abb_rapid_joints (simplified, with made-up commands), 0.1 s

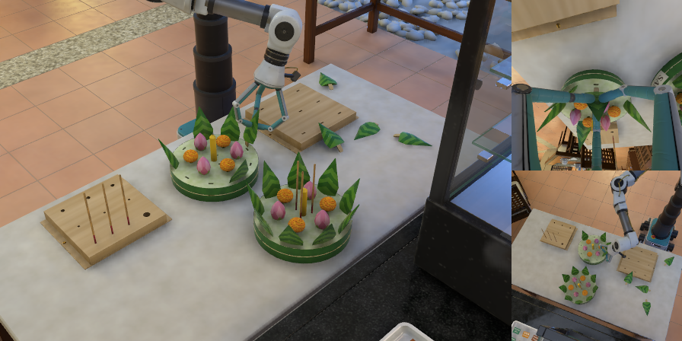R joints 73 38 -89 75 64 -93 80, 653 -378 92, -5 -36 -93, 77 -61 19, 11, tips 0 -10 166, 10 5 166, -12 7 167. Torso joints 458. Base. Camera 1703 -1269 1056, -59 51 -62, 66 75 -1
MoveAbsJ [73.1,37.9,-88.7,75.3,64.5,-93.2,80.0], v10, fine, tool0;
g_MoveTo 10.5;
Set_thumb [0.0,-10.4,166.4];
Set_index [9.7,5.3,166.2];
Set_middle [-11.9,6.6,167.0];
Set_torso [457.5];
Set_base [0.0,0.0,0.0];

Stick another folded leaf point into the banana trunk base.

MoveAbsJ [72.7,38.4,-88.2,75.7,64.6,-92.4,80.7], v20, fine, tool0;
g_MoveTo 0.0;
Set_thumb [0.0,-9.3,166.0];
Set_index [7.7,6.2,165.9];
Set_middle [-7.7,3.8,164.1];
Set_base [-0.1,0.0,0.0];
